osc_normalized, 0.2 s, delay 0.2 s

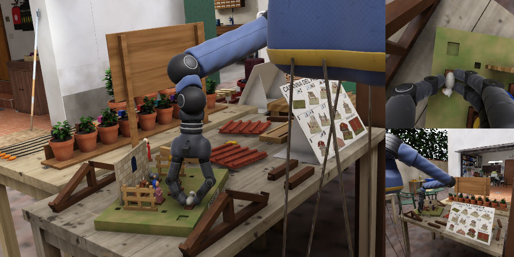R 492 109 58, -4 19 -98, 83 56 7, 16, tips 0 -21 177, 15 16 178, -15 19 178. Base. Camera -355 817 554, 73 -64 -26, -67 -73 -9

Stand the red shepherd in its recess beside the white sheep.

[0.000, 0.000, 0.000, 0.000, 0.000, 0.000, 0.62, 0.000, 0.013, 0.000, 0.000, -0.010, 0.000, 0.000, 0.000, 0.000, 0.000, 0.000, 0.000]
